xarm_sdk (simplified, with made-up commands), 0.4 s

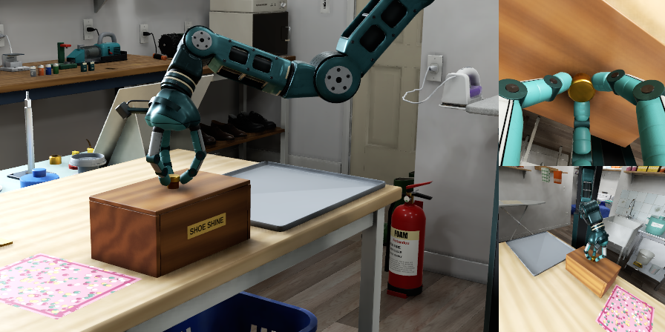R 577 160 140, 1 0 -100, -52 -86 0, 23, tips 0 -21 151, 18 10 151, -16 9 151. Base. Camera 335 1629 512, 7 -97 -23, -100 -7 1
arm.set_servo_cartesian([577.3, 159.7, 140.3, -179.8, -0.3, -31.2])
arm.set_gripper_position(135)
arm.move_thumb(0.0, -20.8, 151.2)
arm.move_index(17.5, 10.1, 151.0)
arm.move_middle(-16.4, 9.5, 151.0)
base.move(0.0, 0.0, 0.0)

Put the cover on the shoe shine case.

arm.set_servo_cartesian([576.9, 159.6, 139.8, -179.9, -0.3, -31.2])
arm.set_gripper_position(192)
arm.move_thumb(0.0, -26.8, 151.6)
arm.move_index(22.3, 13.1, 151.5)
arm.move_middle(-21.2, 12.5, 151.4)
base.move(-0.1, 0.0, 0.0)
